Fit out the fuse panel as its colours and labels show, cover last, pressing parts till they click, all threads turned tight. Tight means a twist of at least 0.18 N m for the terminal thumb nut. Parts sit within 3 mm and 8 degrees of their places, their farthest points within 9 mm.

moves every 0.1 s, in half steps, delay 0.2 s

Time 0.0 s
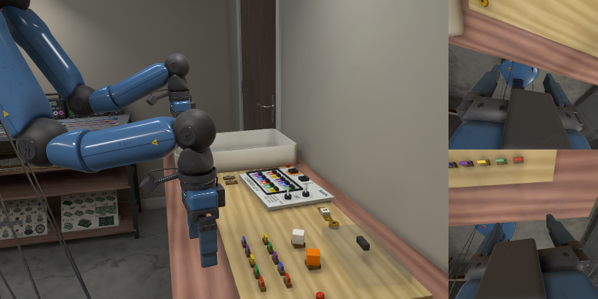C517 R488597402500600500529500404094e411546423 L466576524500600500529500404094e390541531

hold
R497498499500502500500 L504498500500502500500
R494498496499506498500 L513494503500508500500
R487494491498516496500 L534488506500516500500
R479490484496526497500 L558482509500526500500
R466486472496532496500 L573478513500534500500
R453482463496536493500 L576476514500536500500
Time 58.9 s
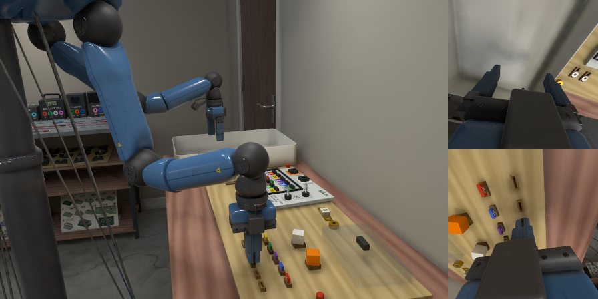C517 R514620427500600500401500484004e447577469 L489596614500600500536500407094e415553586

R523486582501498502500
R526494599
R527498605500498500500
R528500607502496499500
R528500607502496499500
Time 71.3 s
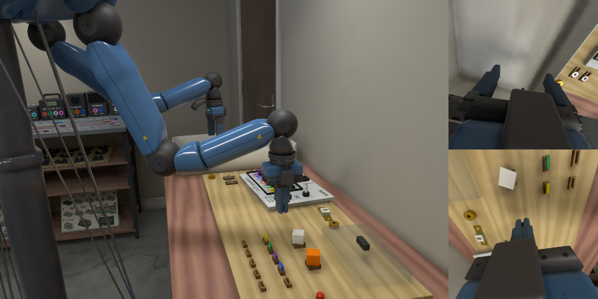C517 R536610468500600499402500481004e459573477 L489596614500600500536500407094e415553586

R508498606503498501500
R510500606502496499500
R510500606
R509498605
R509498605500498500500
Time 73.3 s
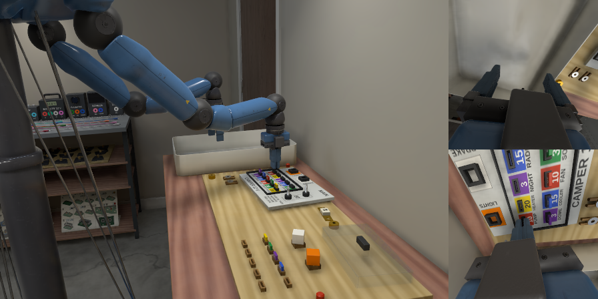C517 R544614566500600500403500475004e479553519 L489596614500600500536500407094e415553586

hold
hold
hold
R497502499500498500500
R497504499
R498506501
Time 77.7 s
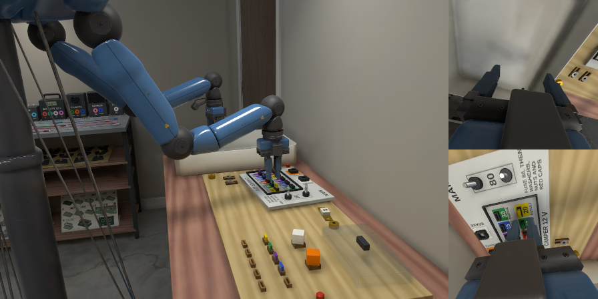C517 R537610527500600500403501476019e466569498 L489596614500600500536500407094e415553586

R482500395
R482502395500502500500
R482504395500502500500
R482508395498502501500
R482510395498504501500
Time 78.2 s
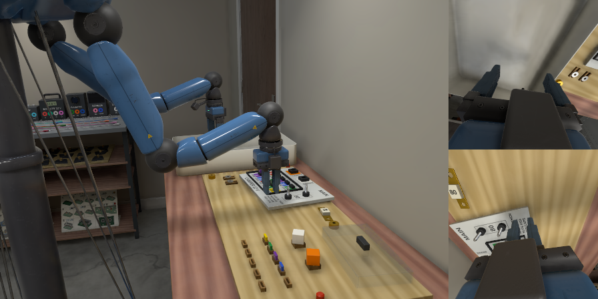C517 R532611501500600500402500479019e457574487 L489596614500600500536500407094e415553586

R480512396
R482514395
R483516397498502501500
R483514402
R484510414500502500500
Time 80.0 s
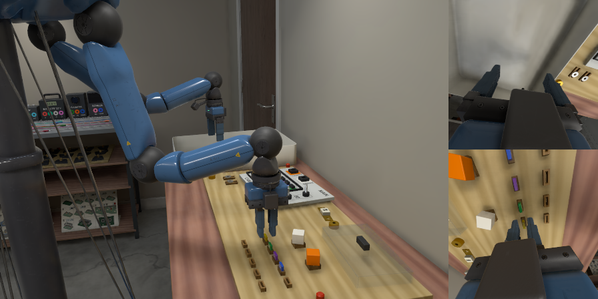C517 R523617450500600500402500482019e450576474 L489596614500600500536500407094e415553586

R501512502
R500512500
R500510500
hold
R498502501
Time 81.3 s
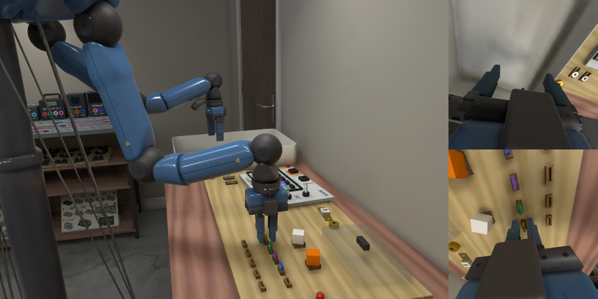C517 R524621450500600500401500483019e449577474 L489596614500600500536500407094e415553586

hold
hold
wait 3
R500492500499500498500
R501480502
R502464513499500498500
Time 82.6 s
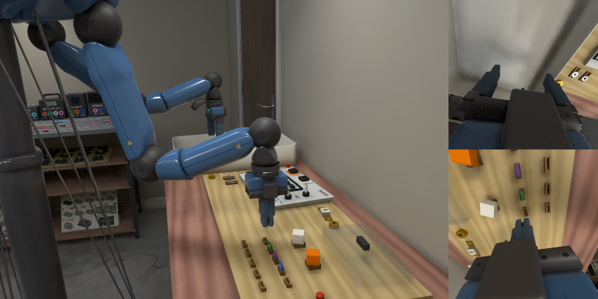C517 R524612454501600499401501483004e450577475 L489596613500600500536500407094e415553586

R524500602502498499500
R522500603503496501500
R522500603503496501500
R523500605502496499500
R523500605
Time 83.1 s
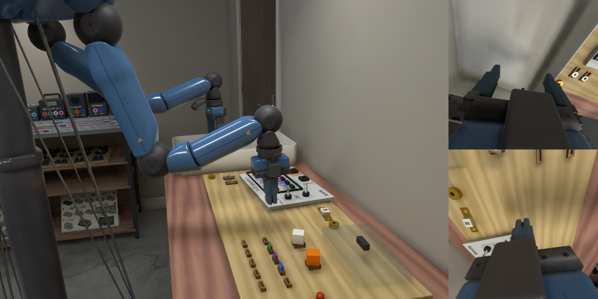C517 R531610484503600499402502481004e453576482 L489596614500600500536500407094e415553586

R522500603502496499500
R522500603
R524500602502496499500
R524498602
R522498603503498501500
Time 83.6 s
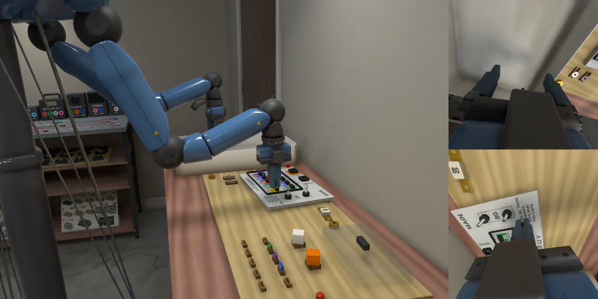C517 R537610513503600500403503478004e461572491 L489596614500600500536500407094e415553586

R522498603501496502500
R522500603
R522506598501498502500
R518514587
R514516560501500502500
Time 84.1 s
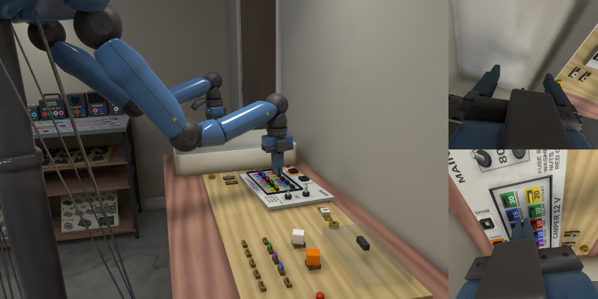C517 R543610542502600500403502475004e472564505 L489596614500600500536500407094e415553586

R507514532
R504508512500500500500
hold
hold
hold
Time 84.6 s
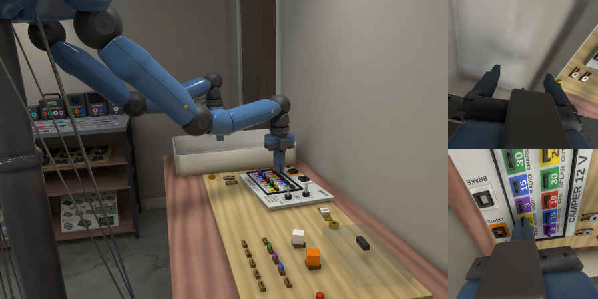C517 R546614556500600500403500475004e478556514 L489596614500600500536500407094e415553586

R500500500
hold
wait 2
R498500501
R498504501
R500506500
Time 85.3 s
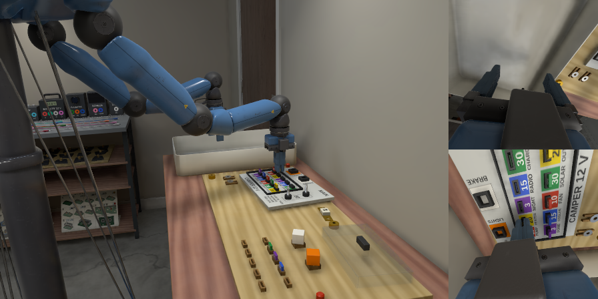C517 R547614556500600500403500475004e479556514 L489596614500600500536500407094e415553586

R500508500
R500510500
R500514500
R500516500
R500522500
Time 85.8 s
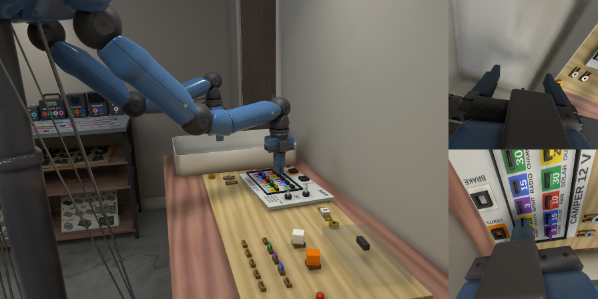C517 R546616556500600500403500475004e479555514 L488596614500600500536500407094e415553586

R499526498
R499530498
R499530498
R499528498
hold
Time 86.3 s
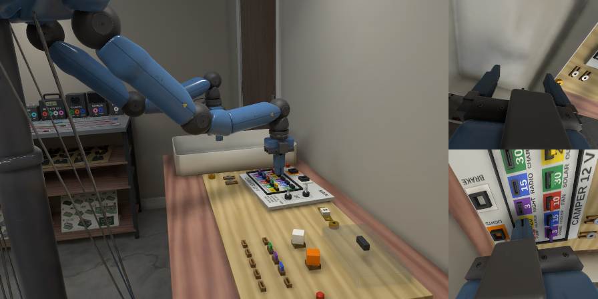C517 R546617556500600500403501474004e479555514 L488596613500600500536500407094e415553586

hold
R499518498
R499508498
R500502500
R500498500
hold
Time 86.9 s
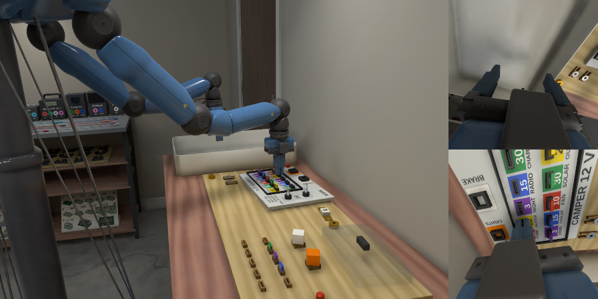C517 R546617556500600500403500474004e479556514 L488596614500600500536500407094e415553586

hold
R500498500500500500515
hold
hold
hold
hold
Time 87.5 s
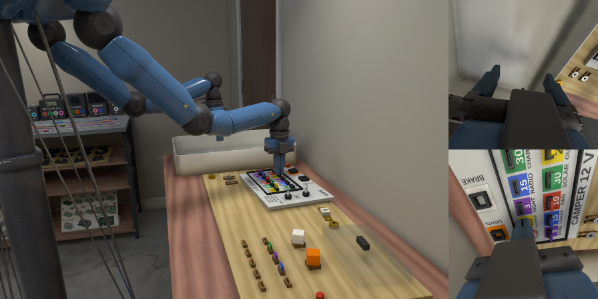C517 R546617556500600500403500474004e479556514 L489596614500600500536500407094e415553586

hold
R499494498
R498486496501500497500
R496476482
R492462457
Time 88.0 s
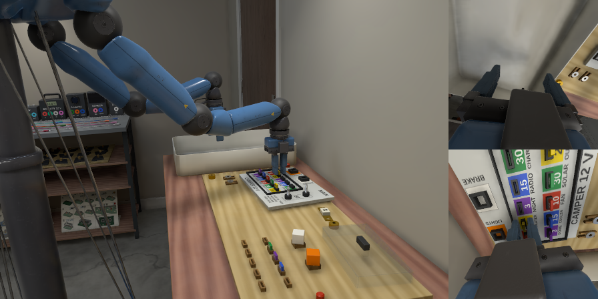C517 R546617556500600500403500474019e479556514 L489596614500600500536500407094e415553586

R488462430501500497500
R485476407
R484490394500502500500
R484498392500502500500
R483500393
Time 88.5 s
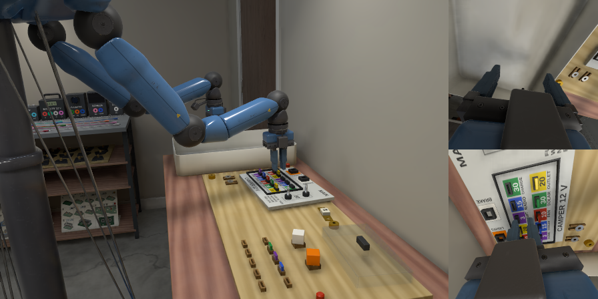C517 R544608542503600501403503475019e473563505 L489596614500600500536500407094e415553586

R483500393498502501500
R483500393498504501500
R483500393497504499500
R483500393
R485502393498502501500
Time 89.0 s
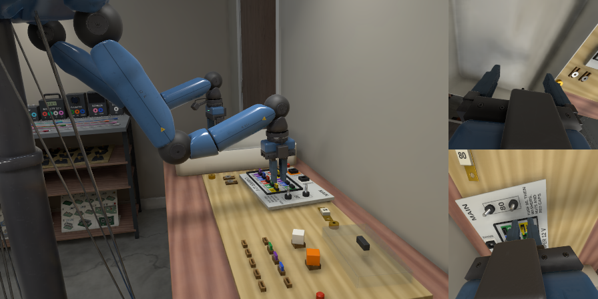C517 R540608515503600501403503476019e464571491 L489596614500600500536500407094e415553586

R485502393
R483504393498502501500
R483508393497504499500
R484514394
R484516394498502501500
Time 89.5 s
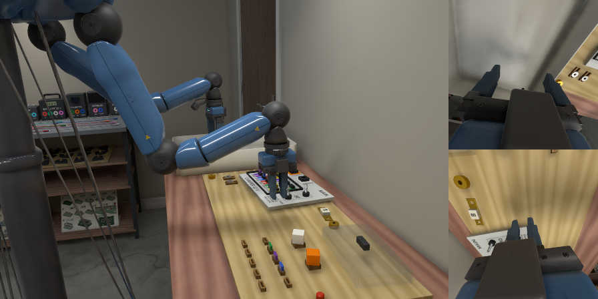C517 R536608486503600501402503478019e458574482 L489596614500600500536500407094e415553586

R483520393498502501500
R483522393498502501500
R484522394499502503500
R484516396499502503500
R485512402499502503500
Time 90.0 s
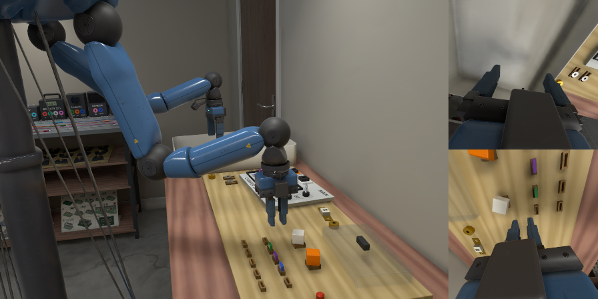C517 R530613453502600500402502481019e454575474 L489596614500600500536500407094e415553586

R488508421
R492504448
R497502475
R498500492501500502500
hold
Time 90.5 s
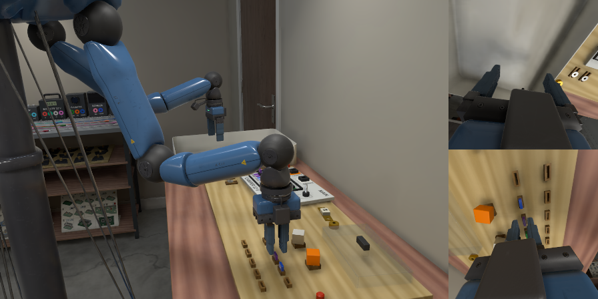C517 R527617430501600500402501482019e457573466 L489596613500600500536500407094e415553586

hold
hold
hold
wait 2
R501502502
R501504502
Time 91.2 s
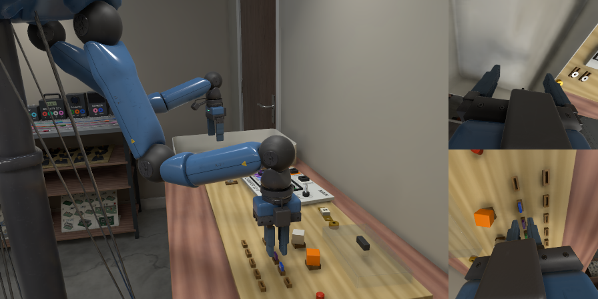C517 R527617429500600500402500482019e457573465 L489596614500600500536500407094e415553586

R500508504
R500512504
R499514503
R500512500
R500508500
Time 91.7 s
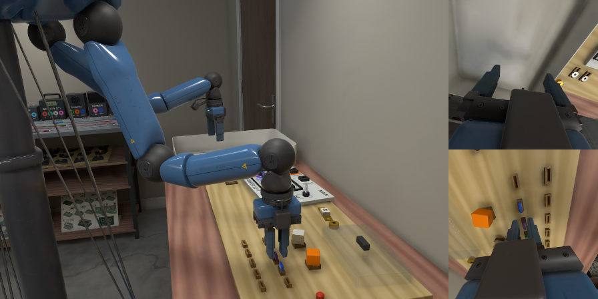C517 R527619430500600500402500482019e457573465 L489596614500600500536500407094e415553586

R500506500
hold
hold
hold
R499500498498500501481
hold
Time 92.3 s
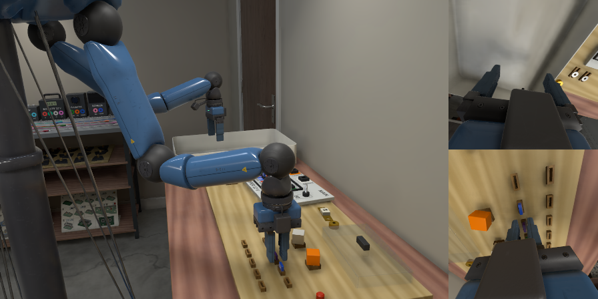C517 R527621430500600500402500482019e457573466 L489596614500600500536500407094e415553586

R500498500
hold
hold
hold
hold
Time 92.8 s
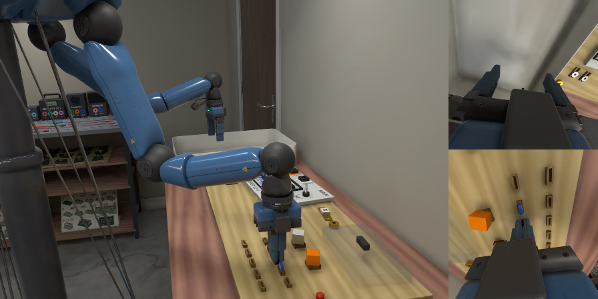C517 R527621430499600500402499482005e457573466 L489596614500600500536500407094e415553586

hold
R500492500499500498500
R499480503
R501462511499500498500
R503450525499500498500
R510450551501500497500
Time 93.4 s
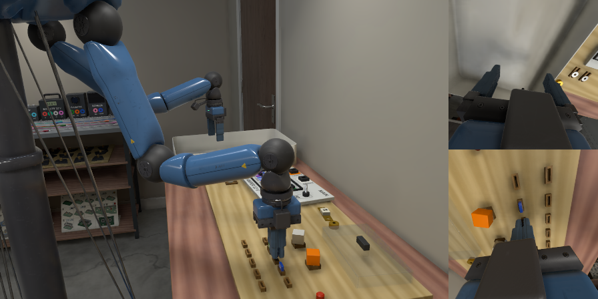C517 R527618430500600499402500482004e457573466 L489596614500600500536500407094e415553586

R514462578501500497500
R518478596
R520492604500498500500
R518498605502496499500
R517500603
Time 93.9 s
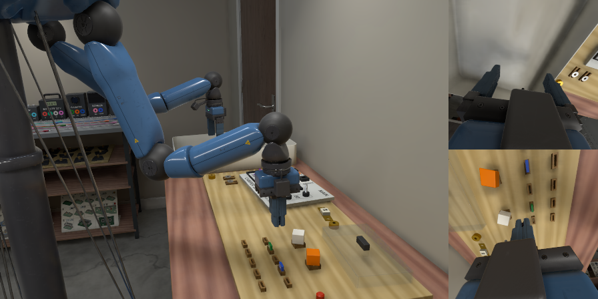C517 R531608449502600498402502482004e457574471 L489596614500600500536500407094e415553586

R519500602502498499500
R520500604
R520500604502498499500
R520500604503496501500
R520500604
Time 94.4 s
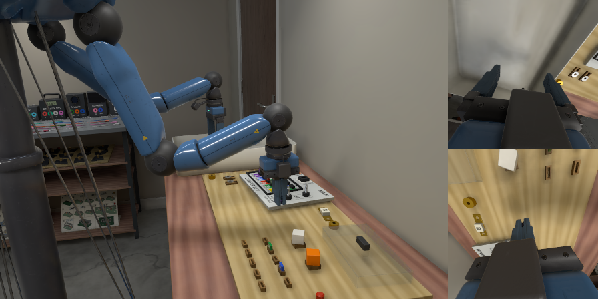C517 R536608475503600499402503480004e458574480 L489596614500600500536500407094e415553586

R518500605502498499500
R520500604502496499500
R519498602
R519498602502498499500
R520500604502498499500
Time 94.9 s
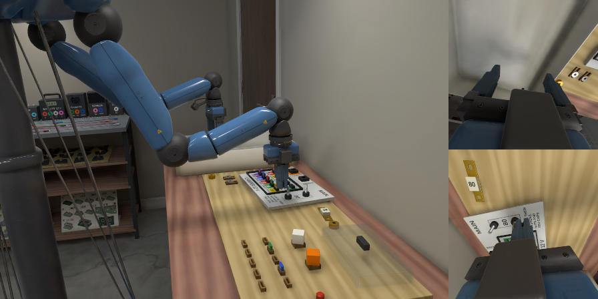C517 R542608507502600500403502477004e464571489 L489596614500600500536500407094e415553586

R518500605501498502500
R517502603501498502500
R518512596501498502500
R516524586501498502500
R512526561
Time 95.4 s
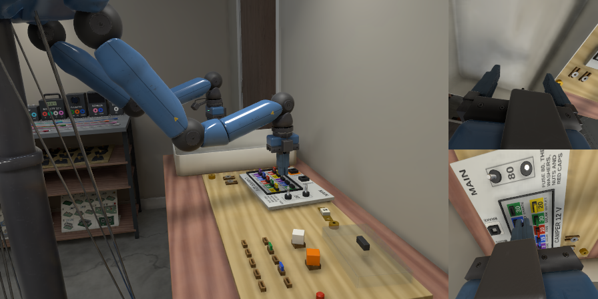C517 R547609535501600500403501475004e473564502 L489596614500600500536500407094e415553586

R507520532500500500500
R502510513
hold
hold
hold
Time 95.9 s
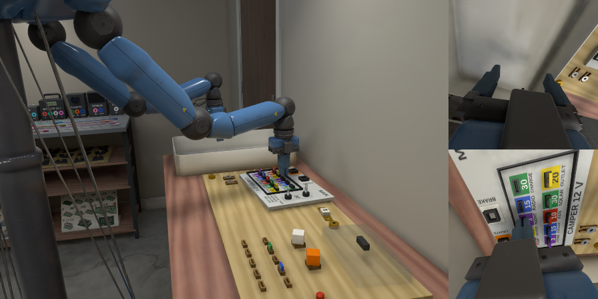C517 R549614547500600500403500474004e478558510 L489596614500600500536500407094e415553586

hold
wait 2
R499502498
R499504498
R499506498
R499508498
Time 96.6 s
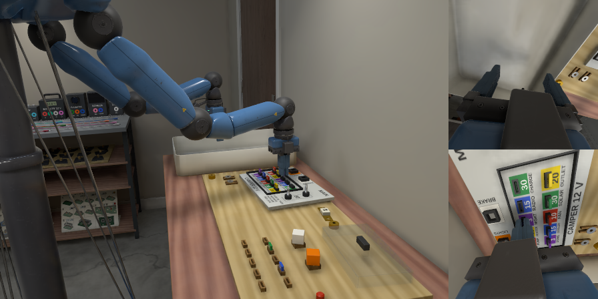C517 R549614547500600500403500474004e478558509 L489596614500600500536500407094e415553586

R500510500
R500514500
R500518500
R500524500
R500530500
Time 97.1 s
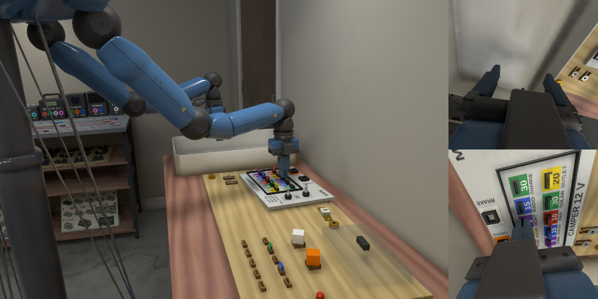C517 R549616547501600500403501474004e478558509 L488596613500600500536500407094e415553586

R501532497499500503500
R501534497
R501536497
hold
hold
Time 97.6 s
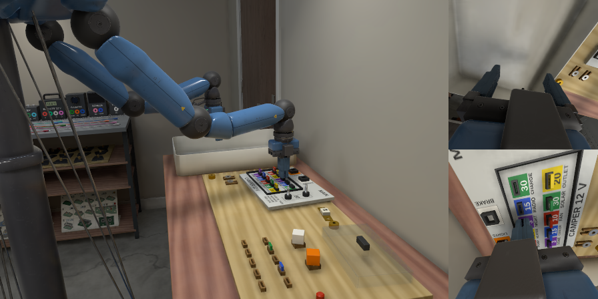C517 R549617547500600501403500474004e479557509 L488596613500600500536500407094e415553586

R500518500
R500510500
R500502500
R500498500
hold
